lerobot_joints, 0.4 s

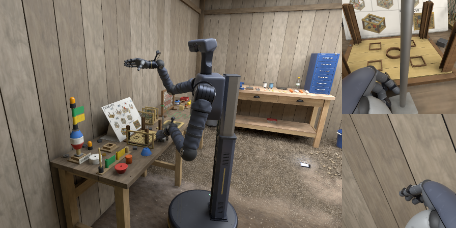R joints 62 44 -27 125 -136 61 -86, 553 -119 1338, 46 83 -31, 86 -33 39, 96, tips 15 -12 123, 21 106 124, 4 106 125, -13 107 122, -28 104 102. L joints 11 13 -67 108 -6 -54 78, 336 -147 782, -9 -58 -81, -99 16 0, 35, tips 15 -12 125, 15 -81 125, 6 -43 74, -10 -40 66, -22 -39 60. Torso joints 717. Base. Camera 168 1302 1428, 7 -95 -29, -100 -8 2
{"right_j1.pos": 62.1, "right_j2.pos": 44.2, "right_j3.pos": -26.5, "right_j4.pos": 124.6, "right_j5.pos": -136.0, "right_j6.pos": 60.8, "right_j7.pos": -86.1, "right_grip.pos": 100, "right_thumb_x.pos": 14.9, "right_thumb_y.pos": -12.0, "right_thumb_z.pos": 123.1, "right_index_x.pos": 21.1, "right_index_y.pos": 105.6, "right_index_z.pos": 124.2, "right_middle_x.pos": 3.9, "right_middle_y.pos": 106.3, "right_middle_z.pos": 125.3, "right_ring_x.pos": -12.6, "right_ring_y.pos": 106.7, "right_ring_z.pos": 121.6, "right_little_x.pos": -28.1, "right_little_y.pos": 104.4, "right_little_z.pos": 102.2, "left_j1.pos": 11.0, "left_j2.pos": 13.1, "left_j3.pos": -67.2, "left_j4.pos": 107.6, "left_j5.pos": -6.0, "left_j6.pos": -53.8, "left_j7.pos": 78.1, "left_grip.pos": 37, "left_thumb_x.pos": 15.3, "left_thumb_y.pos": -11.9, "left_thumb_z.pos": 124.7, "left_index_x.pos": 15.3, "left_index_y.pos": -81.3, "left_index_z.pos": 125.4, "left_middle_x.pos": 6.1, "left_middle_y.pos": -43.4, "left_middle_z.pos": 74.2, "left_ring_x.pos": -9.9, "left_ring_y.pos": -40.3, "left_ring_z.pos": 66.2, "left_little_x.pos": -21.5, "left_little_y.pos": -39.0, "left_little_z.pos": 59.7, "t1.pos": 717.0, "forward.pos": 0.0, "left.pos": 0.0, "turn_left.pos": 0.0}

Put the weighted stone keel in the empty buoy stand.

{"right_j1.pos": 62.1, "right_j2.pos": 44.2, "right_j3.pos": -26.5, "right_j4.pos": 124.6, "right_j5.pos": -136.0, "right_j6.pos": 60.8, "right_j7.pos": -86.1, "right_grip.pos": 100, "right_thumb_x.pos": 14.9, "right_thumb_y.pos": -12.0, "right_thumb_z.pos": 123.1, "right_index_x.pos": 21.1, "right_index_y.pos": 105.6, "right_index_z.pos": 124.2, "right_middle_x.pos": 3.9, "right_middle_y.pos": 106.3, "right_middle_z.pos": 125.3, "right_ring_x.pos": -12.6, "right_ring_y.pos": 106.7, "right_ring_z.pos": 121.6, "right_little_x.pos": -28.2, "right_little_y.pos": 104.3, "right_little_z.pos": 102.2, "left_j1.pos": 11.0, "left_j2.pos": 13.1, "left_j3.pos": -67.2, "left_j4.pos": 107.8, "left_j5.pos": -6.0, "left_j6.pos": -54.0, "left_j7.pos": 78.1, "left_grip.pos": 28, "left_thumb_x.pos": 15.3, "left_thumb_y.pos": -18.0, "left_thumb_z.pos": 124.7, "left_index_x.pos": 15.3, "left_index_y.pos": -74.2, "left_index_z.pos": 125.4, "left_middle_x.pos": 6.0, "left_middle_y.pos": -44.2, "left_middle_z.pos": 74.4, "left_ring_x.pos": -9.8, "left_ring_y.pos": -40.4, "left_ring_z.pos": 66.8, "left_little_x.pos": -21.1, "left_little_y.pos": -39.0, "left_little_z.pos": 59.0, "t1.pos": 717.0, "forward.pos": 0.0, "left.pos": 0.0, "turn_left.pos": 0.0}
